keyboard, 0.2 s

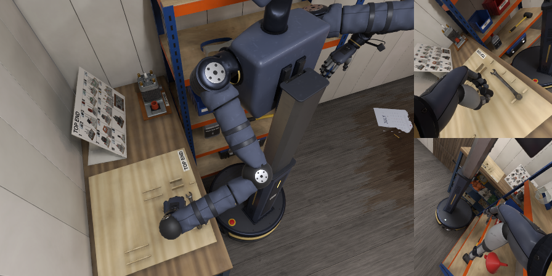R 581 893 949, 0 100 0, -88 0 -47, 96, tips 15 -12 123, 21 106 124, 4 106 125, -13 107 122, -28 104 102. L -134 1006 318, 0 100 -1, 10 -1 -99, 12, tips 16 -32 124, 24 -59 125, 6 -58 126, -10 -42 56, -22 -41 51. Base. Camera 1135, -3 83 55, 100 4 0

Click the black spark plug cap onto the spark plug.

L> a15 r20 w40 e7 x12 ring 0 -1 -1
